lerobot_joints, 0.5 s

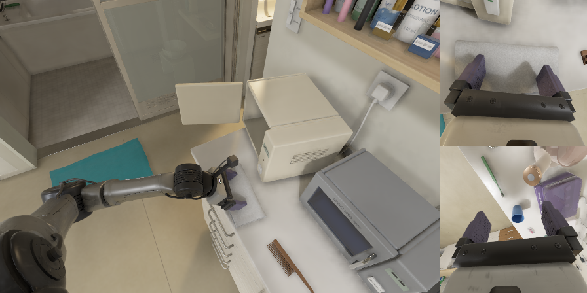R joints 14 109 -10 115 108 -86 138, 360 -506 295, 0 0 -100, 88 -47 0, 94. L joints -1 48 -18 126 -144 52 12, 452 260 33, 68 -36 -64, -48 -88 0, 94. Torso joints 561. Base. Head 49 52. Camera 210 57 644, 41 47 -78, 75 -66 0
{"right_j1.pos": 13.6, "right_j2.pos": 108.6, "right_j3.pos": -9.8, "right_j4.pos": 114.6, "right_j5.pos": 108.2, "right_j6.pos": -86.3, "right_j7.pos": 138.3, "right_grip.pos": 100, "left_j1.pos": -0.7, "left_j2.pos": 47.6, "left_j3.pos": -18.0, "left_j4.pos": 126.1, "left_j5.pos": -143.9, "left_j6.pos": 52.3, "left_j7.pos": 11.8, "left_grip.pos": 100, "t1.pos": 561.1, "forward.pos": 0.0, "left.pos": 0.0, "turn_left.pos": 0.0, "pan.pos": 48.6, "tilt.pos": 51.6}

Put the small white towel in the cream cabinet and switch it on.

{"right_j1.pos": 13.6, "right_j2.pos": 108.6, "right_j3.pos": -9.8, "right_j4.pos": 114.5, "right_j5.pos": 108.2, "right_j6.pos": -86.3, "right_j7.pos": 138.2, "right_grip.pos": 100, "left_j1.pos": -1.1, "left_j2.pos": 47.3, "left_j3.pos": -18.3, "left_j4.pos": 125.4, "left_j5.pos": -144.4, "left_j6.pos": 51.6, "left_j7.pos": 11.5, "left_grip.pos": 100, "t1.pos": 561.1, "forward.pos": 0.0, "left.pos": -0.1, "turn_left.pos": 0.0, "pan.pos": 48.6, "tilt.pos": 51.6}
